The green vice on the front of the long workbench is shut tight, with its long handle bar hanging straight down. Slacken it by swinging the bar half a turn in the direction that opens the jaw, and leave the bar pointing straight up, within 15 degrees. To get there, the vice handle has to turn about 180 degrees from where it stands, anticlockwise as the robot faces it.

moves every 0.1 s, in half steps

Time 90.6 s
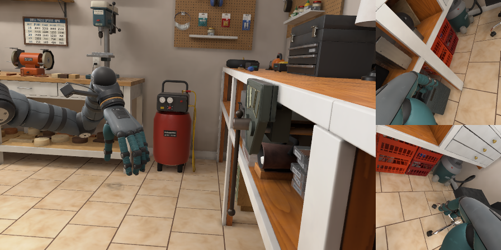C511 R415563335500600500567500426096t515488623i521606624m504606625r487607622l472604602e341518316 L461559427500600500433500574096t515512623i521394624m504394625r487393622l472396602e418550490

R497500501 L497498501r500501500
L507504505502500496500t500494501i500506501m500506500r500506500l500504502
L522512510506502492500t500489501i500511501m500512500r500512500l500509504
L537522516510502487500t500488501i500512501m500512500r500512500
R498498499 L550530522512504483500t500487500i500512500m500512500r500512500
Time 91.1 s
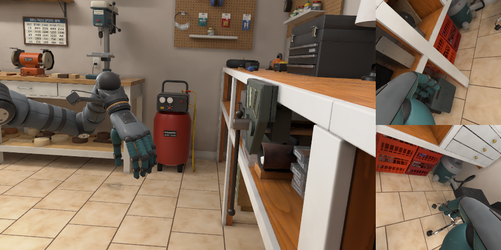C511 R415563335500600500567500426096t515488623i521606624m504606625r487607622l472604602e341518316 L468563430507600505434501575078t515500624i521407626m504406625r488406622l472404606e417551490

L561536526514504478500t500488500i500511500m500512500r500512500l501505503
L571540528518504473500t500498500i500499500m500501500r500505500l501507503
L572542531519506471500t500486500i500506500m500504500r500505500l500510502
L570540530520506469500t500498500i500503500m500503500l500506501
L564538528520506469500t500498500i500503500m500505500l500503500e497498503
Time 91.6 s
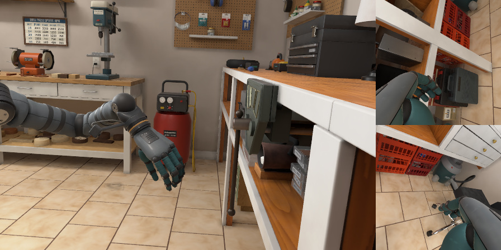C511 R415563335500600500567500426096t515488623i521606624m504606625r487607622l472604602e341518316 L489574438532592521438503578056t515487625i521416626m504415625r488416622l472414609e415552490

L561536526520506469500t500495500i500502500m500502500e496496505
L559534525520506469500t501478497i500510499m500505499
L555532524520506469500t500501500i500501500m500501500
L550530522520506469500i500498500
L546528520517506470500
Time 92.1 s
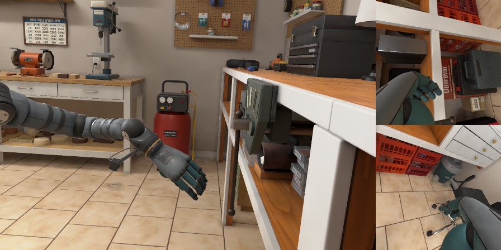C511 R415563335500600500567500426096t515488623i521606624m504606625r487607622l472604602e341518316 L506583446556575535444504582052t515486625i521418626m504418625r488417622l473415609e415552491

L542524518517506470500
L539522517520506469500
L535520515520506469500
L530520515519506471500
L525518513519506471500
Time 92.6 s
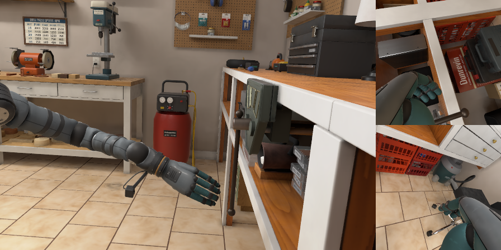C511 R415563335500600500567500426096t515488623i521606624m504606625r487607622l472604602e341518316 L517589450576549543449503586055t515488625i521418626m504418625r488417622l473415609e414558488

L521514511519506471500
L516510509518506473500
L512508507517504475500
L508506506513504480500
L505504504509504484500
